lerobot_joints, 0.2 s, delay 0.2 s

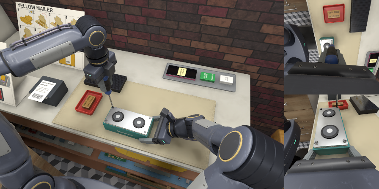R joints 3 33 2 113 48 48 49, 412 -36 826, -3 81 -58, 100 4 0, 90. L joints -4 21 29 82 -27 91 -62, 437 123 1019, 0 0 -100, 99 -13 0, 29. Torso joints 385. Base. Camera 69 -184 1542, 56 25 -79, 37 -93 -4
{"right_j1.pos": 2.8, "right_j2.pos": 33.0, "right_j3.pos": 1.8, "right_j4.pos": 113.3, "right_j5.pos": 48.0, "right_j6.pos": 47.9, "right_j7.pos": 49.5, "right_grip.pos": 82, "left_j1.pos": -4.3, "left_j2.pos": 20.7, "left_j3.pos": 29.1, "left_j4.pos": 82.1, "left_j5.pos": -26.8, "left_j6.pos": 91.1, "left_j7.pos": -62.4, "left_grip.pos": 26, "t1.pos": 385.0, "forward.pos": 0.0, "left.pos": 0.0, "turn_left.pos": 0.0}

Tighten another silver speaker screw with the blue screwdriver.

{"right_j1.pos": 2.5, "right_j2.pos": 32.9, "right_j3.pos": 1.7, "right_j4.pos": 113.2, "right_j5.pos": 47.5, "right_j6.pos": 48.1, "right_j7.pos": 49.9, "right_grip.pos": 73, "left_j1.pos": -0.4, "left_j2.pos": 21.4, "left_j3.pos": 34.3, "left_j4.pos": 81.8, "left_j5.pos": -28.3, "left_j6.pos": 92.1, "left_j7.pos": -92.3, "left_grip.pos": 0, "t1.pos": 384.2, "forward.pos": 0.0, "left.pos": 0.0, "turn_left.pos": 0.0}
